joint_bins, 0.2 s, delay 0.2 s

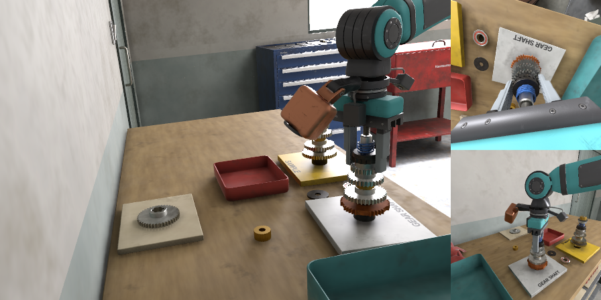R joints -48 1 100 0 79 0, 459 450 129, 0 0 -100, -75 67 0, 51. Camera 554 1173 402, 21 -93 -32, -98 -19 -8

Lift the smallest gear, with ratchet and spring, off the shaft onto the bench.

128 128 118 128 139 128 94
